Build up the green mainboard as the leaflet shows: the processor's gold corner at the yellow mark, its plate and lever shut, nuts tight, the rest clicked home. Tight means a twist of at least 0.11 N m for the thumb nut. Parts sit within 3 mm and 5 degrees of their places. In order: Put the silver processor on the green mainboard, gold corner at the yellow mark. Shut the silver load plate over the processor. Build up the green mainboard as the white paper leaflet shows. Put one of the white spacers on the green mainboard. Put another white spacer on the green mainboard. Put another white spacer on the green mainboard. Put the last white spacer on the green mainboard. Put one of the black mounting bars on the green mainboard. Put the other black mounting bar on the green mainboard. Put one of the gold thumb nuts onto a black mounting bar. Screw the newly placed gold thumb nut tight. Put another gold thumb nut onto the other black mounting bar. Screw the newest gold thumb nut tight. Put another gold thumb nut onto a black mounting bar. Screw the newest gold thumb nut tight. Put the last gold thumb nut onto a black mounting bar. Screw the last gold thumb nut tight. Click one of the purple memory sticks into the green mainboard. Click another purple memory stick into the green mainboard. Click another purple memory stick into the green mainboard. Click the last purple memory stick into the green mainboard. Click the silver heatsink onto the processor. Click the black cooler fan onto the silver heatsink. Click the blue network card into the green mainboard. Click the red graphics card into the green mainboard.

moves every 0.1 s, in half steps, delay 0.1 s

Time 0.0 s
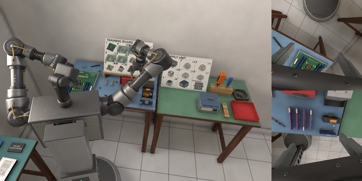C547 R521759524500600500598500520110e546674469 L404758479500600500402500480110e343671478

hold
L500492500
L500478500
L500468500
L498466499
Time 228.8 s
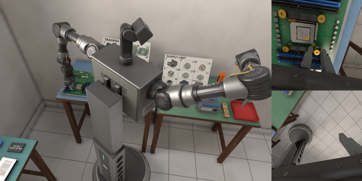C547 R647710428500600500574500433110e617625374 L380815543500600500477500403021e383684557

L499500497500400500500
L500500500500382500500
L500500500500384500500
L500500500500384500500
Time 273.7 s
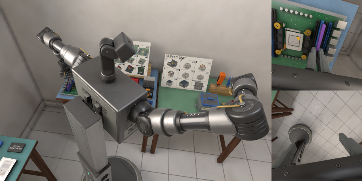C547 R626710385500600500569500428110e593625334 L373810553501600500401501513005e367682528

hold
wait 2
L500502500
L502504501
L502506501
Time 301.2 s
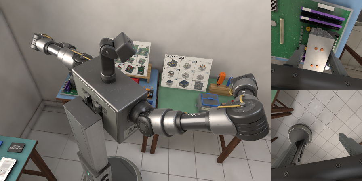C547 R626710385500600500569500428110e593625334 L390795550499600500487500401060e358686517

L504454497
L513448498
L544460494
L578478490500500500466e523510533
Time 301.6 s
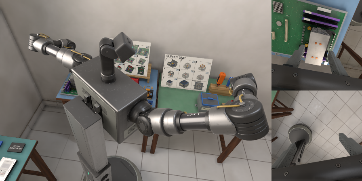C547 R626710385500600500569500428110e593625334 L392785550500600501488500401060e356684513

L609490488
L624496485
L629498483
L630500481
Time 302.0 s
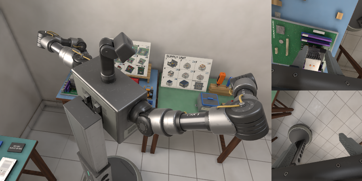C547 R626710385500600500569500428110e593625334 L416783547499600501487501401037e365685525

L629500480
L631500479
L630502481e631504577
L632504482e637504566
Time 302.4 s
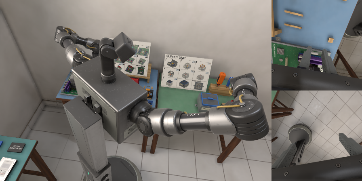C547 R626710385500600500569500428110e593625334 L445783543499600500487500401026e387688544

L631502484e640504552
L629504480
L630504481
L629506480
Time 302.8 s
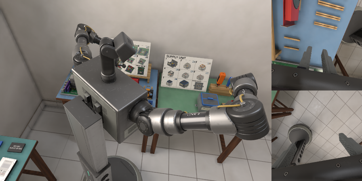C547 R626710385500600500569500428110e593625334 L473784539499600500487500401026e418689556

L628504482
L628506482
L630508481
L630508481e625504474
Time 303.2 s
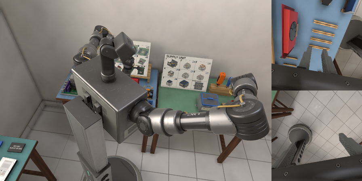C547 R626710385500600500569500428110e593625334 L502786535499600500487500401026e448691557

L628508482
L623510482
L608512485
L585516489
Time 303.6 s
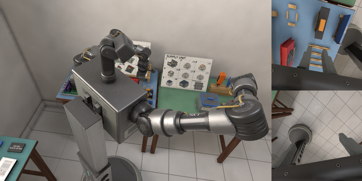C547 R626710385500600500569500428110e593625334 L529788531499600500487499401026e475693550

L559518491
L537518495
L516518500
L504516502
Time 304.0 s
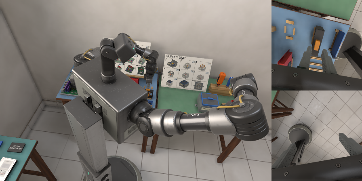C547 R626710385500600500569500428110e593625334 L541792530499600500487500401026e488696542

L499512502
L499506502
hold
hold
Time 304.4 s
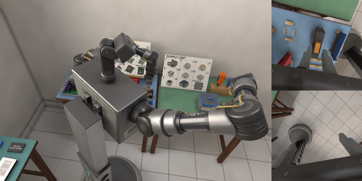C547 R626710385500600500569500428110e593625334 L541794530500600500487500401026e489698542

L498500499
hold
L500502500
L498512499
L496522498
L498524499
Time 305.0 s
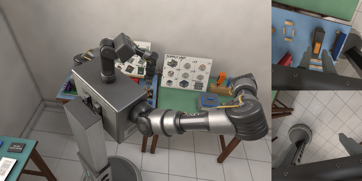C547 R626710385500600500569500428110e593625334 L541795530500600500487500401026e488699541

L501524498
L501520498
L500512500
L500506500
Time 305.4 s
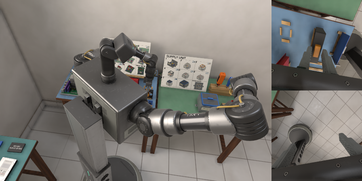C547 R626710385500600500569500428110e593625334 L541800530499600500487500401026e489702540

L500504500
hold
hold
L498500499500500500474
hold
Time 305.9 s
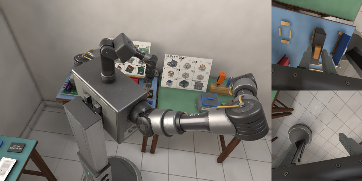C547 R626710385500600500569500428110e593625334 L541801530500600500487500401026e489703540

L500500500
hold
hold
hold
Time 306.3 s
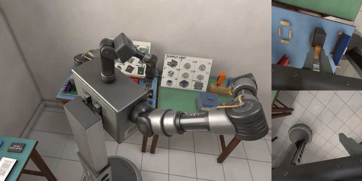C547 R626710385500600500569500428110e593625334 L541801530500600500487500401013e489703540

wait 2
L500484500
L496468500
L481462501
L459462501
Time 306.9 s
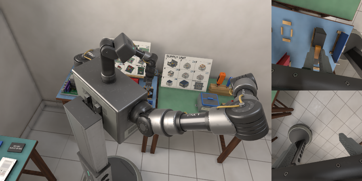C547 R627710385500600500569501428110e593625334 L539796530500600500487500401013e487699542

L424468502
L393474504
L376480504
L371484504e390484541
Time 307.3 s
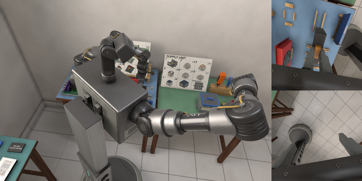C547 R626710385499600500569501428110e593625334 L523790530500600501487501401013e475696549

L370484505e384480535
L372486506
L370486505
L372484506
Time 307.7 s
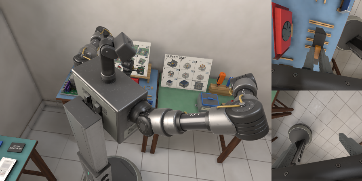C547 R626710385499600500569501428110e593625334 L494787531500600500487500401013e450693557

L373486509
L370486510
L373486509
L374486510
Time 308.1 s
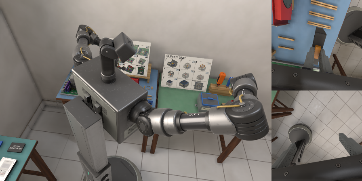C547 R626710385500600500569501428110e593625334 L466784533500600500487500401013e420691556

L374484510
L375482508
L375480505
L374478503
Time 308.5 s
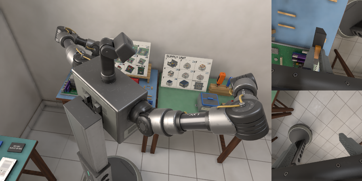C547 R626710385499600500569501428110e593625334 L439780535500600500487500401013e388688544

L377474497500500500500
L378470491
Re502500501 L378474496e416456389
L380480504e437446398
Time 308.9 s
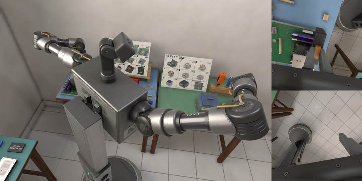C547 R626710385500600500569500428110e593625334 L411775534501600500487500401013e361684520

L396490512
L419498516
L448506517
L473514520
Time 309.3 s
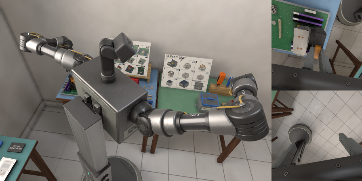C547 R626710385500600500569501428110e593625334 L390773536500600500487500401013e350676502

L492514516
L501510512
L502506508
L501504503
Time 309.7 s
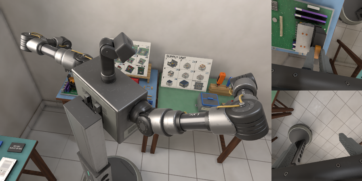C547 R626710386500600500569500428110e593625334 L388776540500600500487500401013e351676503

hold
L500500500
hold
hold
L502500505
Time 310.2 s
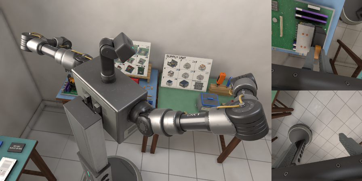C547 R626710385500600500569500428110e593625334 L388776540500600500487500401013e351676503

L500500509
L499500506
L501502503
L502510501
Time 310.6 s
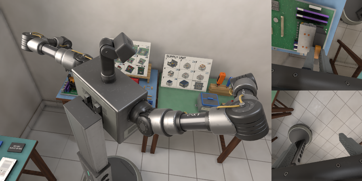C547 R626710385500600500569500428110e593625334 L389776541500600500487500401013e351677504

L500514500
L500516500
L500516500
L500516500
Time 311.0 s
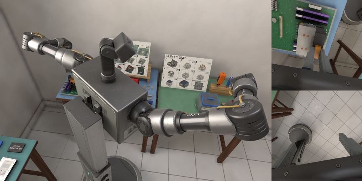C547 R626710385500600500569500428110e593625334 L389780541500600500487500401013e352677505

L500516500
L500516500e503512506
L500516500
L500516500
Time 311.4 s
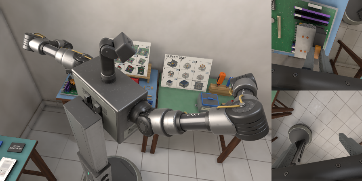C547 R626710385500600500569500428110e593625334 L389783541500600500487500401013e352679507

L500516500
L500514500
L500510500
L500508500
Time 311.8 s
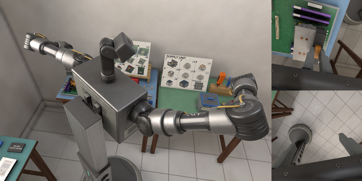C547 R626710385500600500569500428110e593625334 L389786541500600500487500401013e353680508

L500512500
L500516500
L499518502
L499518502
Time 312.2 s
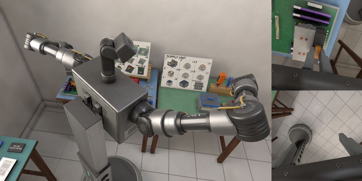C547 R627710385500600500569501428110e593625334 L389787541500600501487501401013e353680509

L500516500
L500508500498500499500
L500500500
hold
L500498500
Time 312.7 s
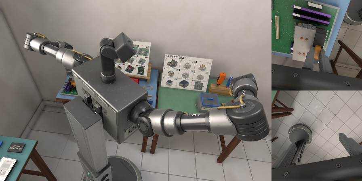C547 R626710385500600500569500428110e593625334 L389787541500600500487500401013e353680508

hold
hold
hold
L500498500500500500510
